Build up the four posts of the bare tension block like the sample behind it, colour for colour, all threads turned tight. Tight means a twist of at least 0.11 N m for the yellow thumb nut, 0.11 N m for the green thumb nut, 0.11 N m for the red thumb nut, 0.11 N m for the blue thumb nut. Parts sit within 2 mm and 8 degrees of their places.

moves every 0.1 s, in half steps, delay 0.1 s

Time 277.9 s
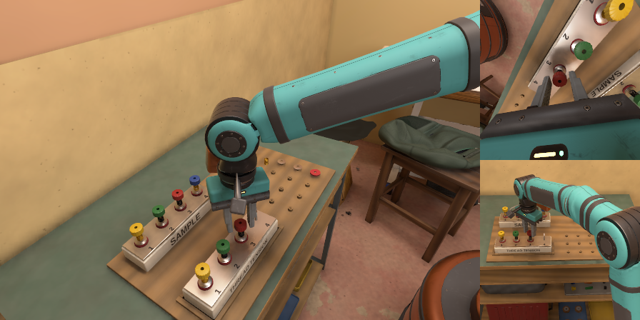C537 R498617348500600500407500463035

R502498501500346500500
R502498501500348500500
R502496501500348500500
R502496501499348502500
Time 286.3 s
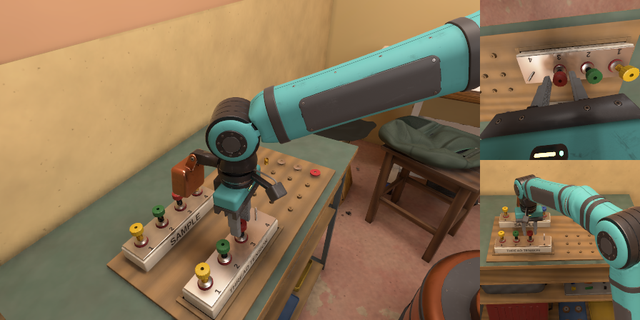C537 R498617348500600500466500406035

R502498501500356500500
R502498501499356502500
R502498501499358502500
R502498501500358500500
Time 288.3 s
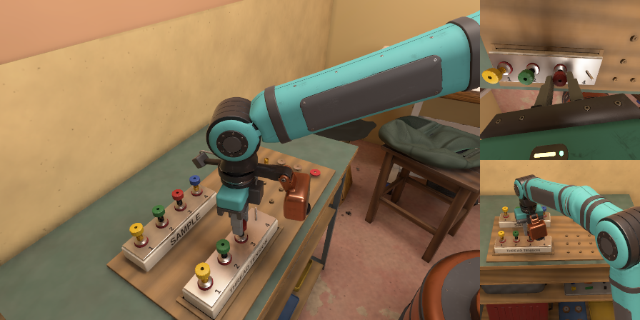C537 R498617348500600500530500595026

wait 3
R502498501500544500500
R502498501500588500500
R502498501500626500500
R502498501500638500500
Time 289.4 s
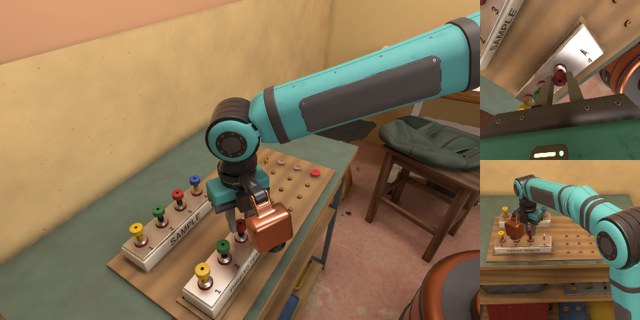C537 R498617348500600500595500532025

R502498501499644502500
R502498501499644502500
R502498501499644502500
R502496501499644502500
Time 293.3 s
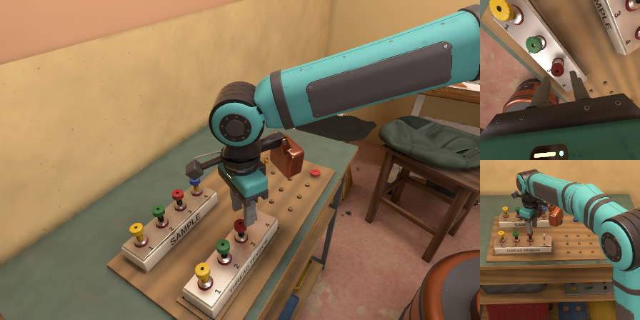C537 R501611351500600500450500587038

R550498556500460500500
R548502556501454498500
R547506553501450498500
R547506553502448501500
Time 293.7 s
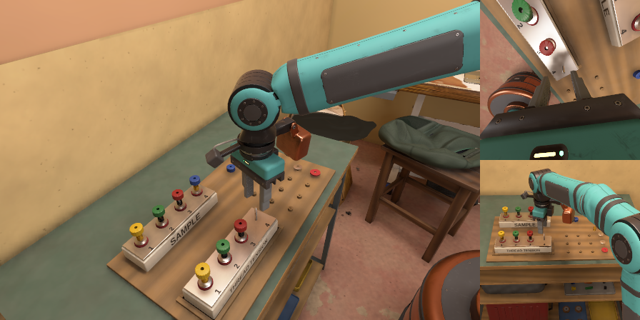C537 R508610360500600500436500577041

R547510553500448500500
R547510553500448500500
R547510553500450500500
R547512553502450501500
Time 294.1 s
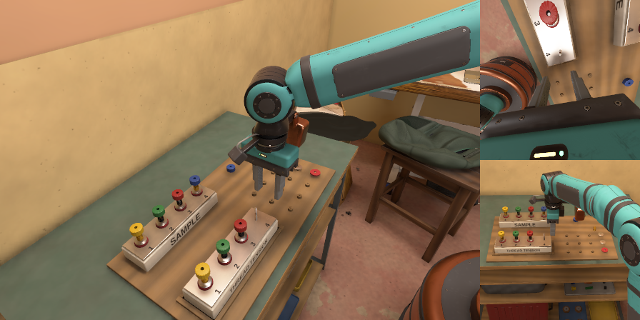C537 R515612368500600499417500556041

R547514553502450501500
R547516553502448501500
R545514552500448500500
R546514550500448500500
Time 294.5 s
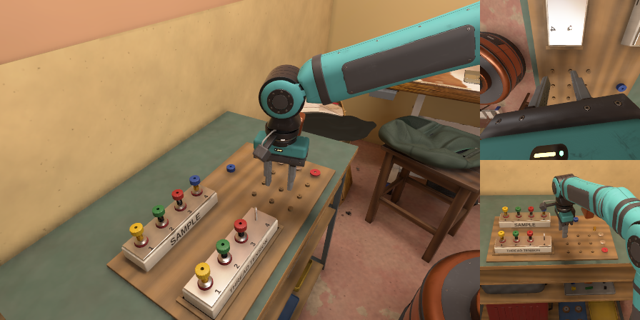C537 R522614376500600500405500531041

R548514551500450500500
R546514550502450501500
R547516553502448501500
R545514552502448501500
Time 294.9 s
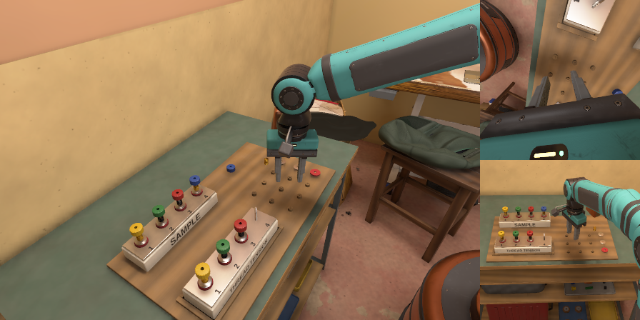C537 R529617385500600499400500503041

R547514553500448500500
R546514550500450500500
R545514552500450500500
R545514552502448501500
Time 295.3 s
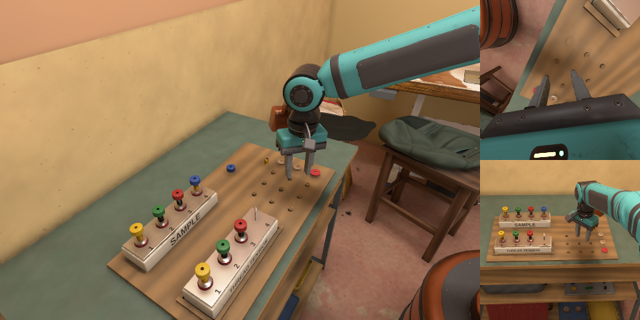C537 R536620393500600499403500475041

R547516553502448501500
R548516551502448501500
R546516550500450500500
R546518550501450498500
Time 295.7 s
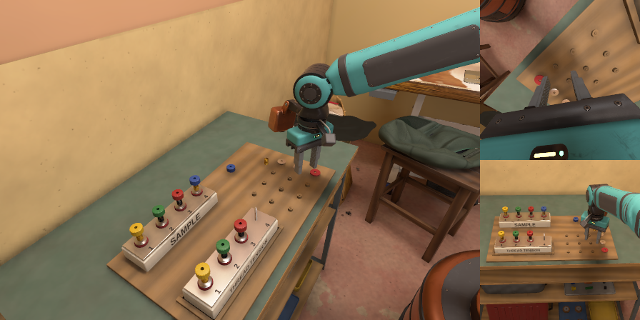C537 R543622401499600500414499449041

R544522549501448498500
R541526546502450501500
R531530535502454501500
R521532522500462500500
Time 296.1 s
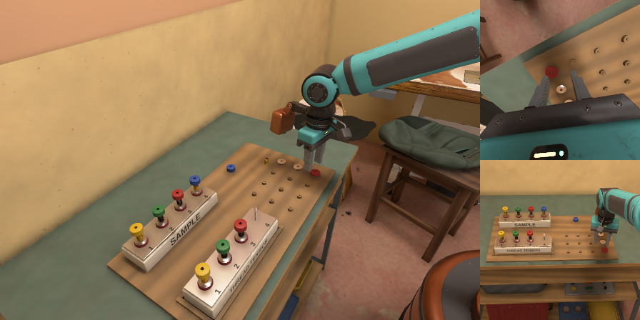C537 R549626409500600500431500427041

R510524511
R506514502500488500500
hold
R503498499
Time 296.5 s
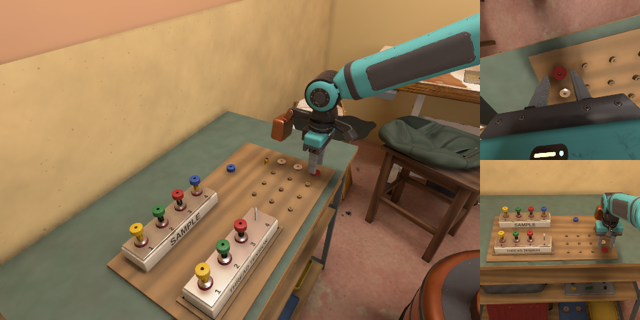C537 R552631412500600499445500417041

hold
hold
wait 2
R500498496
hold
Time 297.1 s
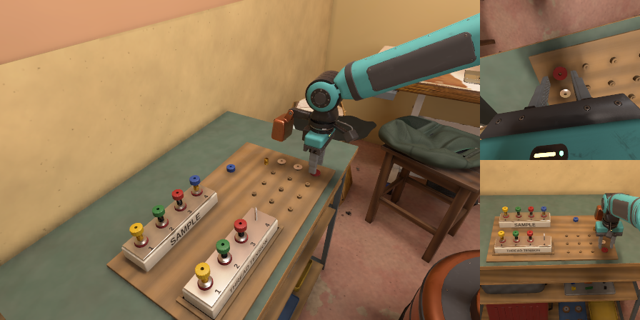C537 R552631412500600500445500417041

hold
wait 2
R501508498
R501520498
R501528498
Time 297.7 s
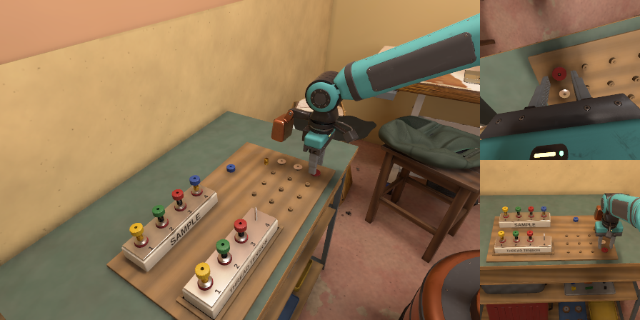C537 R552631412500600500445500417041

R503526499
R503516499
hold
hold
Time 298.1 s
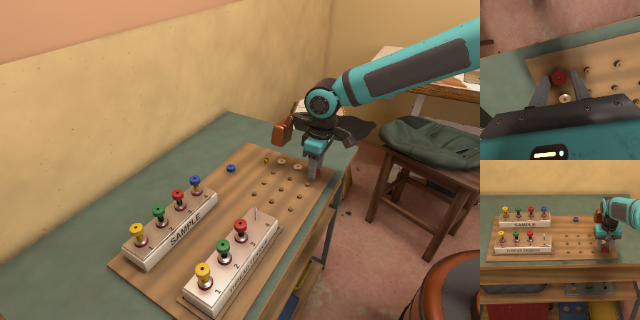C537 R552635412500600500445500417041

R501498498500500500460
hold
hold
hold
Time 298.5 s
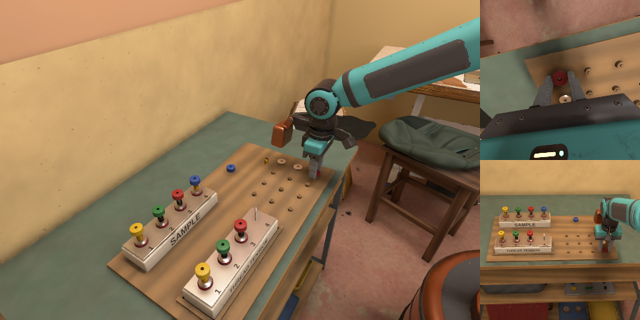C537 R552636412500600500445500417029

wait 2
R499474497
R493452491
R475434472
R458432447
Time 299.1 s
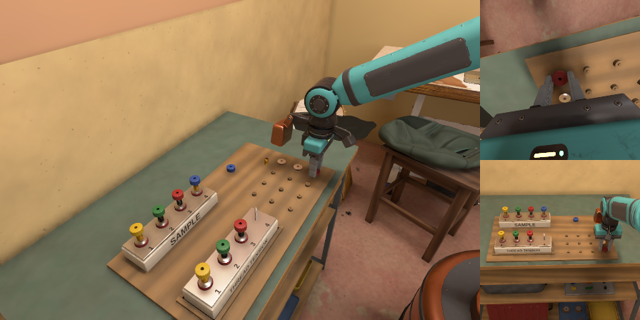C537 R552633412500600500445500417029

R435440424
R421450409
R414458402
R411462398
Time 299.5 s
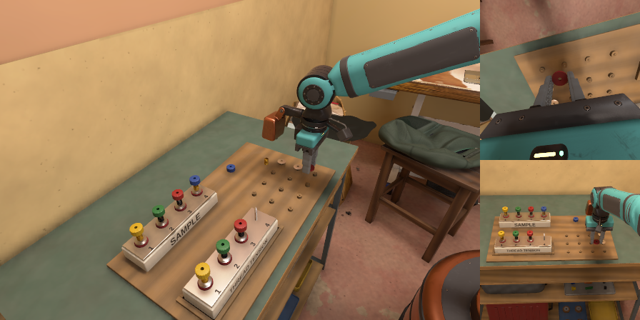C537 R543624402500600500445500417029

R412462397
R412462397
R412462397
R412464397
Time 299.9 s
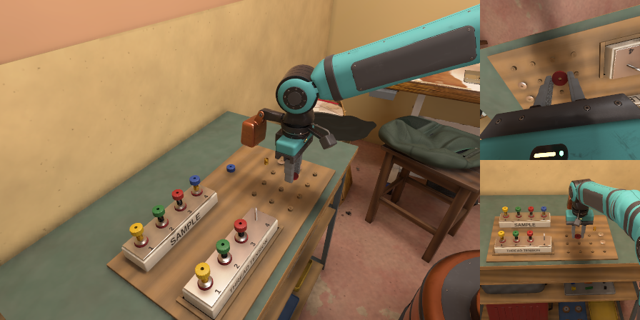C537 R529618386500600500445500417029

R413470399
R416474403
R426488414
R438500427
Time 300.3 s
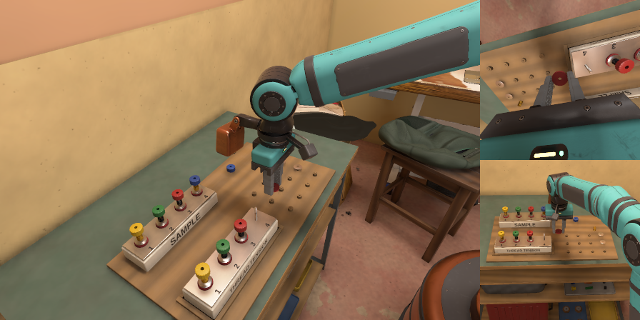C537 R515613371500600500445500417029

R459514449
R475522472
R490518487
hold
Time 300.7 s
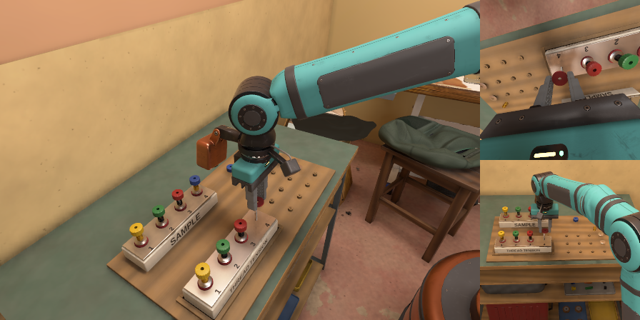C537 R507614361500600500445500417029

hold
R502500501
hold
hold
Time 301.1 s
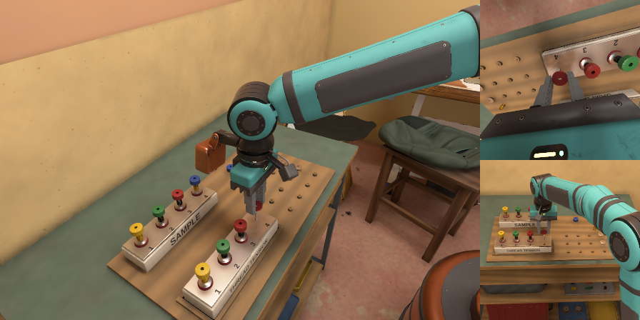C537 R506616360500600500445500417029

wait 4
R504498502
R504500502
R504502502
R502506501
R502510501
